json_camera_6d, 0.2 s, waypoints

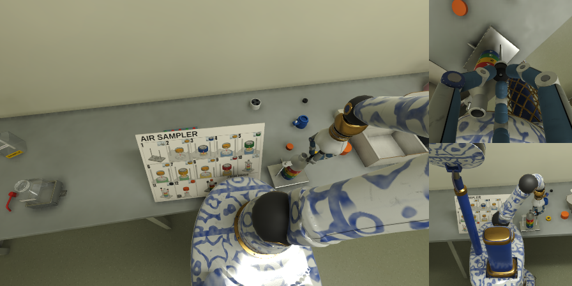R 359 46 688, 0 50 87, 32 82 -47, 16, tips 0 -15 146, 15 8 147, -13 9 146. Base. Head -6 60. Camera 782, 0 -50 -87
{"arm": {"position": [0.359, 0.046, 0.688], "rotation": [0.946, -0.280, 0.165, 0.325, 0.822, -0.468], "gripper": 0.016, "thumb": [0.000, -0.015, 0.146], "index": [0.015, 0.008, 0.147], "middle": [-0.013, 0.009, 0.146]}, "base": [0.000, 0.000, 0.000], "head": [-0.104, 1.049]}

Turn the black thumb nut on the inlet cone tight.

{"arm": {"position": [0.359, 0.045, 0.685], "rotation": [0.992, -0.107, 0.065, 0.125, 0.862, -0.491], "gripper": 0.016, "thumb": [0.000, -0.017, 0.147], "index": [0.014, 0.008, 0.147], "middle": [-0.014, 0.007, 0.146]}, "base": [0.000, 0.000, 0.000], "head": [-0.104, 1.049]}
